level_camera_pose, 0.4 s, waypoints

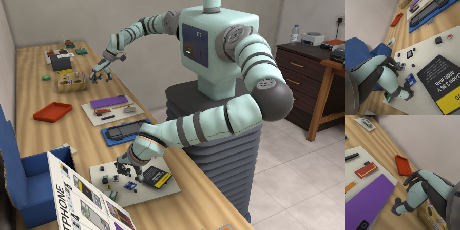R -333 485 1184, 0 100 1, -89 1 -45, 25, tips 13 13 91, 14 64 92, 5 37 62. L -127 550 611, 0 100 0, 86 0 -52, 24, tips 13 -14 90, 14 -64 92, 5 -37 62. Base. Camera 585, 0 49 87, 100 1 0
R417621546500600501411501455025t500500500i500500500m500500500 L468638403500600500586500448024t500500500i500500500m500500500 B500500500

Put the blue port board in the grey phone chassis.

Ri500500501m501500500 L468646402500600500586500448024t500501500i500500501m500501500
